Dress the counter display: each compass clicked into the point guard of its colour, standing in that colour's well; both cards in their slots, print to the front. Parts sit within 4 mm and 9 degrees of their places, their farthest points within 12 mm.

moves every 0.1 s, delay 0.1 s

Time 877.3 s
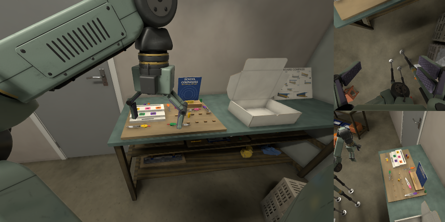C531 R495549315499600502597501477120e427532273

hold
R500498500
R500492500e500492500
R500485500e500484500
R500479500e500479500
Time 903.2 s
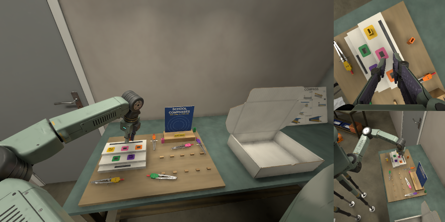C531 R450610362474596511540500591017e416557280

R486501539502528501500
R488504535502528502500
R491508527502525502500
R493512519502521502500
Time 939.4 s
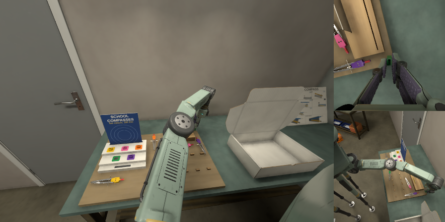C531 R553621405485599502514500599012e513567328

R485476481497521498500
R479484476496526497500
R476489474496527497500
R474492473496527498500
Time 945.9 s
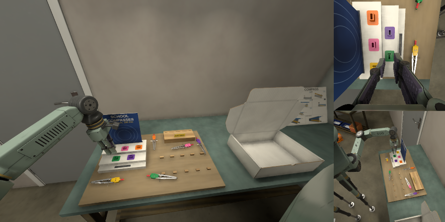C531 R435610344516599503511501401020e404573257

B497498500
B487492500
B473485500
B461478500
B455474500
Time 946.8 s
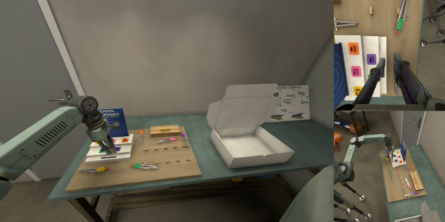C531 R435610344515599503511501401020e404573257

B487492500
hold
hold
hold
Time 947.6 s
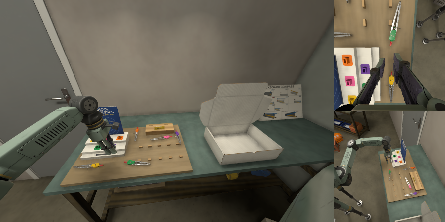C531 R435610343516599503511501401020e404573257

R511500512
R521499522500500499500
R529498532500500498500
R536497540500500497500
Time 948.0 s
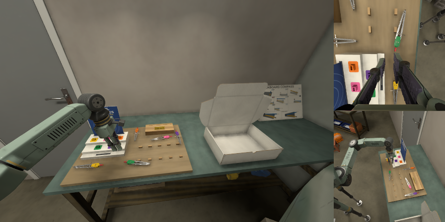C531 R441610351517599503511501401020e405572263

R539495543
R542494546501500498500
R541494545501500498500
R541494546501500497500
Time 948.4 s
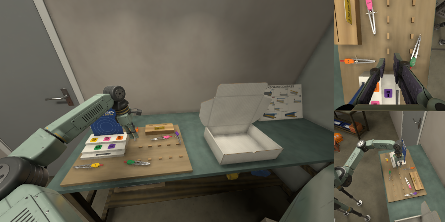C531 R459608369520598502511500401020e413570283

R542494547
R542496546501500498500
R540499544501500497500
R536505540501500497500
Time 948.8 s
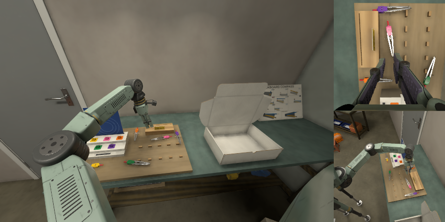C531 R477606389524597502510499401020e429568304

R531511535501499498500
R519514522501499498500
R508513510
R500508503
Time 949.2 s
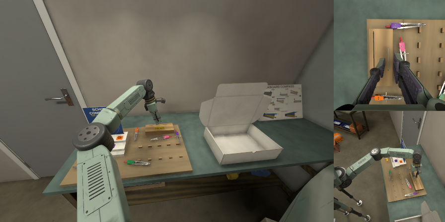C531 R489610401527596502511499401020e443570316

hold
hold
hold
hold
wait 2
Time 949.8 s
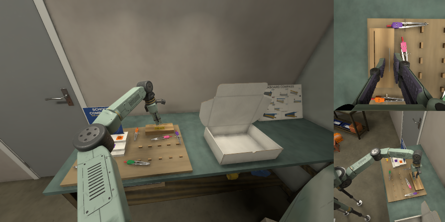C531 R489612402528596503511500401020e443572316

R499501500
hold
R500500500
hold
R500500500
R500505500
R500512500
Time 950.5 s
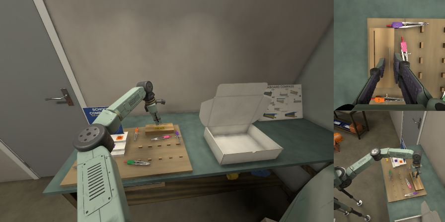C531 R488612402528596503511500401020e443572316

R500518500
R500520500
R500517500
R500511500
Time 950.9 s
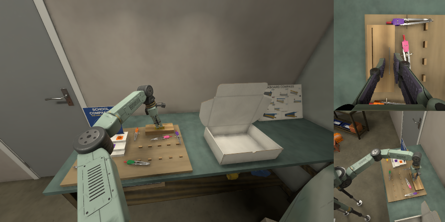C531 R488619402527596503511500401020e442575316

R500505500
hold
hold
R500500500500500500480
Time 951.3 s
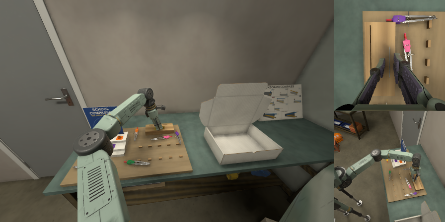C531 R488622402528596503511500401020e441577316

hold
hold
hold
hold
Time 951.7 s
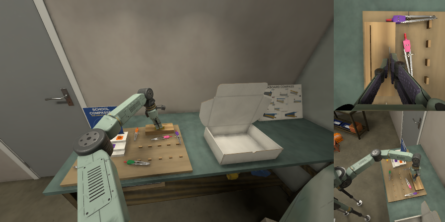C531 R488622402528596503511500401002e441577316

hold
hold
hold
hold
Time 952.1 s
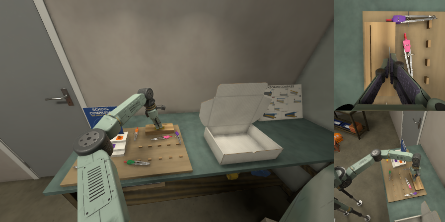C531 R488622402528596503511500401002e441577316

hold
R500494500
R500488500
R500481500
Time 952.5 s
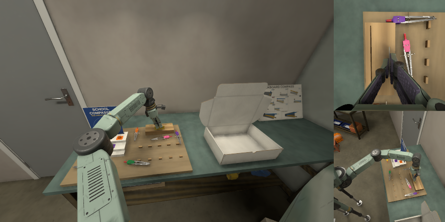C531 R488620402528596503511500401002e441576316

R499475499
R494469493
R487466485
R473476474
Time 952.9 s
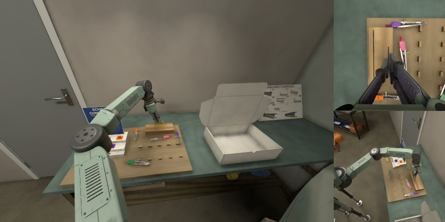C531 R487609400527596503511500401002e441571315

R461488464
R455499461
R454502462499501499500
R453504464499501498500
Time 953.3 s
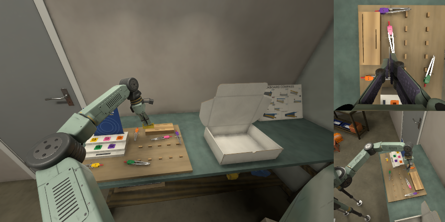C531 R470604385527596504511501401002e427569302

R452506466
R451507467499500499500
R450507468499500499500
R450508471500500498500
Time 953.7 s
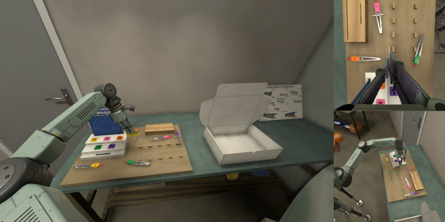C531 R449606370530595503511500401001e414572285

R448509471
R447511473499500499500
R449513477499500499500
R455517482500500498500e494502481
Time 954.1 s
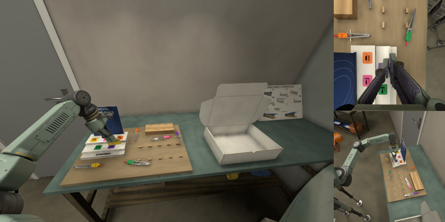C531 R426610358532595503511500401001e407577270

R462519487e496497484
R476517493500500500500
R489514498
R497508500500500500500
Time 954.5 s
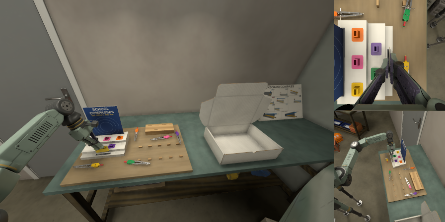C531 R412618353534594503511500401001e405578264

hold
hold
hold
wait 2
R500501501
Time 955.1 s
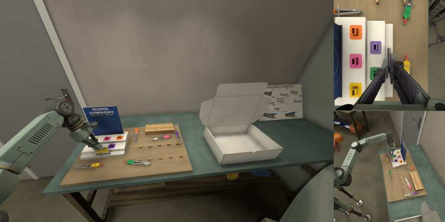C531 R412619353534594503511500401001e405579264

R500503501
R500504500
R499504500
hold
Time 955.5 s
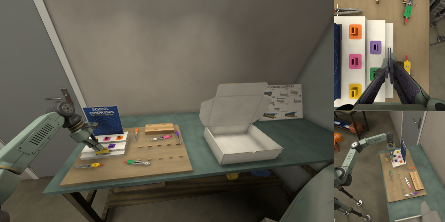C531 R412620353534594503511500401001e405579264

hold
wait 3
R501500500
hold
hold
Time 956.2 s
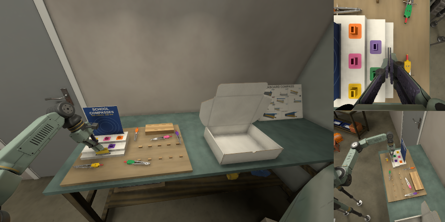C531 R412620354534594503511500401001e405579264

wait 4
R500501500
R500502500
R500503500
R500504500
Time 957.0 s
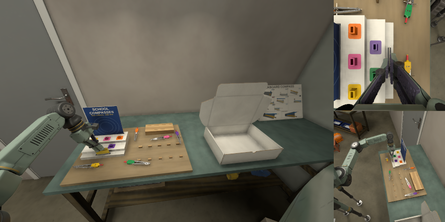C531 R412621354534594503511500401001e405580264

R499503500
R498502499
R498502499
R499502500
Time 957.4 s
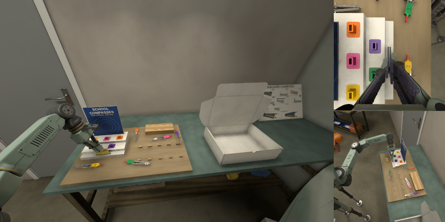C531 R411622353534594503511500401001e404580264

R500502501500500501500
R502503500499500503500
R502503500499500505500
R502503500499500505500
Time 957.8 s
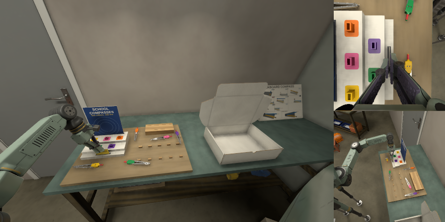C531 R411623353531595503511499401001e405580263

R502503500500500504500
R501503501
hold
R500501500
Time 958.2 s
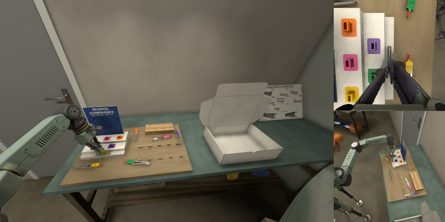C531 R412624354527596503511500401001e404579263

hold
hold
R500500500499500500510
R500500500499500500506
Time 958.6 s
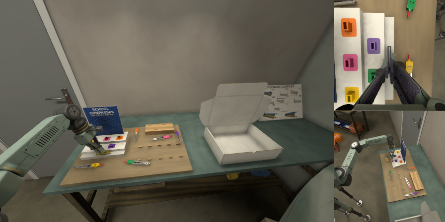C531 R412625354527596502511500401001e404580263

R500500500500500500500
hold
hold
hold
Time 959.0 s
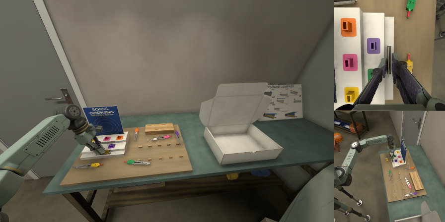C531 R412625354527596502511499401012e405579263

R500495500
R500489500
R500483498500500503500
R499480493499500507500
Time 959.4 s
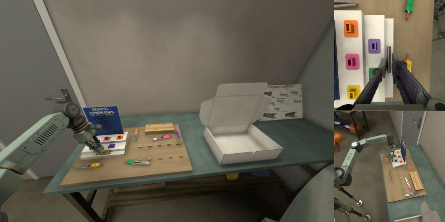C531 R412621353526596502511499401012e405578264

R497486481499500513500
R495494470498500518500
R495504469498500519500
R496510476498500516500
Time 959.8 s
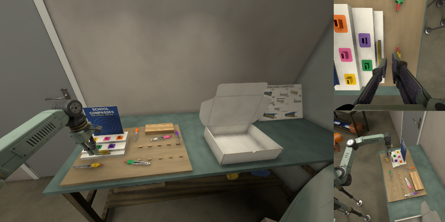C531 R410617344505600500511500401012e404570256

R497513486499500510500
R499511495499500505500
R500506498
R500502500
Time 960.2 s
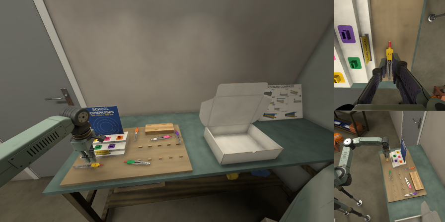C531 R410622339491600499511500401012e404568250

hold
R500500500
R500500500500500500518
hold
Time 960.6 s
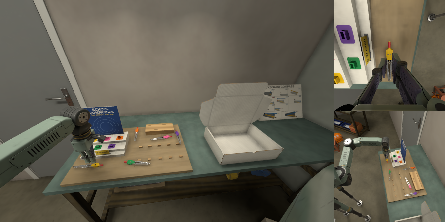C531 R409622339491600499511500401012e404568250

R500500500
hold
hold
hold
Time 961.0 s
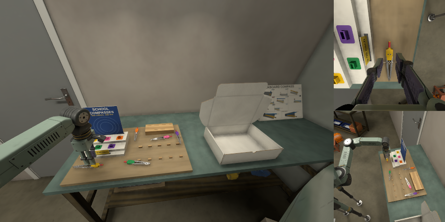C531 R409622339491600499511500401030e404568250

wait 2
R500506500
R500513500
R499520500
R499523500
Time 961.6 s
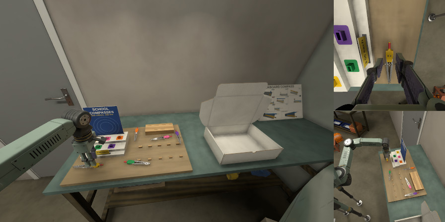C531 R409626339491600499511500401030e404569250

R500520500
R500513500
R501506500
hold
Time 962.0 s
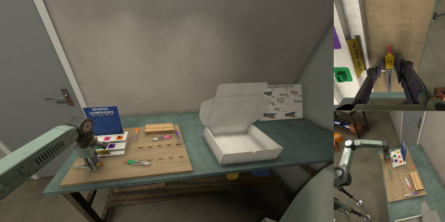C531 R409633339491600499511500401030e403573250

hold
R500500500500500500470
hold
hold
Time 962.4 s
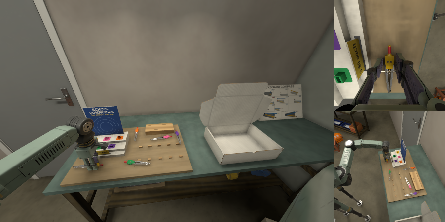C531 R409633339491600499511500401029e403573250

hold
hold
hold
hold
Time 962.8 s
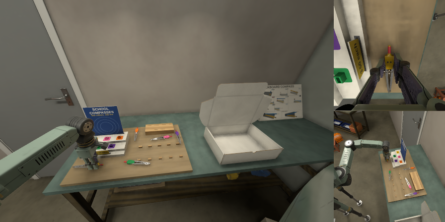C531 R409633339491600499511500401020e403573250

hold
hold
hold
R500494500
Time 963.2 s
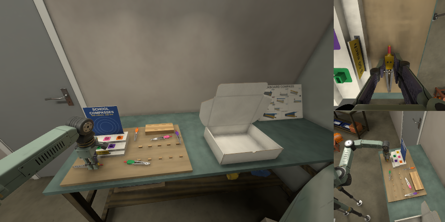C531 R409633339491600499511500401019e403573250

R499487500501499500500
R499482501506495500500
R498480504511491500500
R497480506515487499500
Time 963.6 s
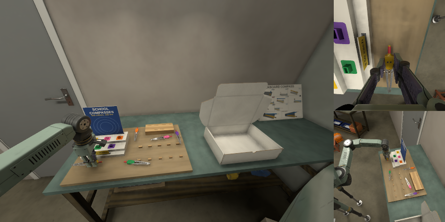C531 R409627339491599504516506401019e403571248

R496482507518484498500
R495482508520482497500
R494482510521482496500
R493482511521482495500
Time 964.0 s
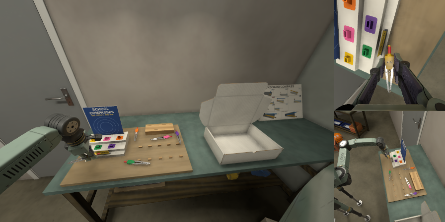C531 R407619343490595529540531414019e403573237

R492482512521483493500
R491480513522484492500
R491480512521485491500
R491480513521486490500
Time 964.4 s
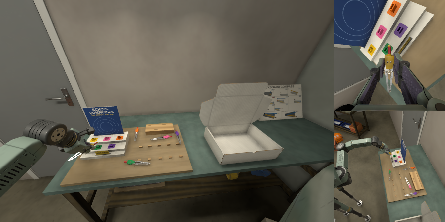C531 R404610348489583555563548440019e403580227

R490480514521486489500
R490481514521487488500e503532492
R491481514522488487500
R491483514522489486500
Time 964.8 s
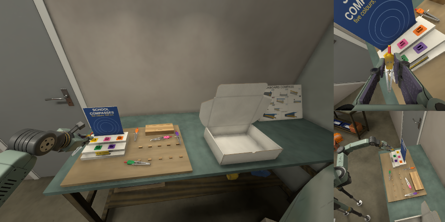C531 R399603354489564576582549470019e404593223

R491484514521490485500
R491485514521491484500
R492487514522492484500
R494490513522494484500
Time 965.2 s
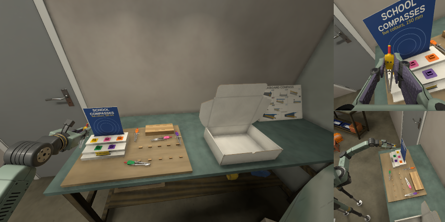C531 R395596360489539591594533497019e407608222

R495492512521496484500
R495495512519497484500
R496499513517498486500
R497503512511498491500
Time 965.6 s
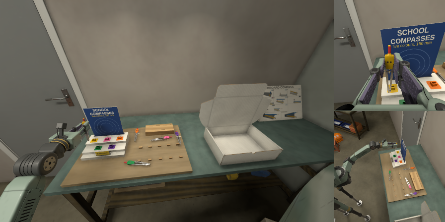C531 R393593366490513599599508509019e412626226

R498505510506499495500
R500503506503500498500
R500501502
hold
